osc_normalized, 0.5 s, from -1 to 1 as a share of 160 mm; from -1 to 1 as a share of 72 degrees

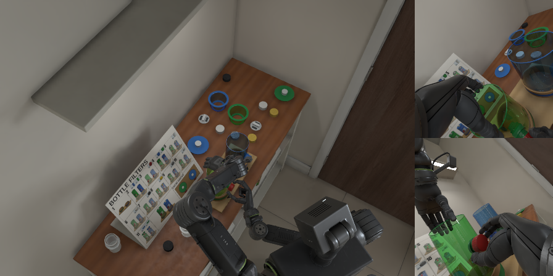R 495 31 115, 87 49 0, 46 -83 31, 37, tips 13 14 104, 21 63 105, 5 63 105, -8 35 47, -18 35 43. L 558 64 194, 0 0 -100, -97 -26 0, 81, tips 12 11 103, 18 -90 104, 3 -89 105, -11 -85 103, -23 -85 87. Base. Camera -113 482 1704, 46 -25 -85, -47 -88 0

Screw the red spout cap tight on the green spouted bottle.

[-0.001, -0.004, 0.005, -0.689, -0.388, -0.003, 0.01, -0.002, 0.007, 0.000, -0.001, -0.007, 0.000, 0.000, 0.006, 0.000, 0.000, -0.008, 0.026, -0.006, 0.003, 0.024, 0.000, 0.000, 0.000, 0.000, 0.000, 0.000, -0.81, 0.000, 0.000, 0.000, 0.000, 0.000, 0.000, 0.000, 0.000, 0.000, 0.000, 0.000, 0.000, 0.000, 0.000, 0.000, 0.000, 0.000, 0.000]
